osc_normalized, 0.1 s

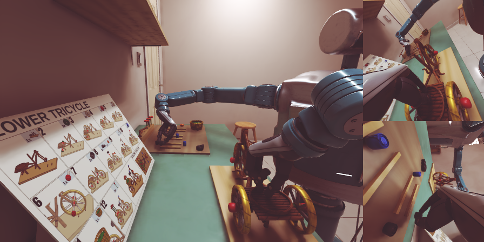R 479 -541 848, 69 12 -71, -17 99 0, 4, tips 15 32 124, 16 59 125, 6 44 69. L 580 -81 891, 0 -1 -100, 29 96 0, 0, tips 15 -38 124, 16 -56 125, 6 -44 74. Base. Camera 923 10 1121, -69 -67 -25, -69 72 -1

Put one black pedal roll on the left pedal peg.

[0.012, 0.053, 0.063, 0.005, 0.056, -0.038, 1.00, 0.000, 0.000, 0.000, 0.000, 0.000, 0.000, 0.000, 0.000, 0.000, 0.000, 0.000, 0.000, 0.000, 0.000, 0.000, 1.00, 0.000, 0.000, 0.000, 0.000, 0.000, 0.000, 0.000, 0.000, 0.000, 0.000, 0.000, 0.000]
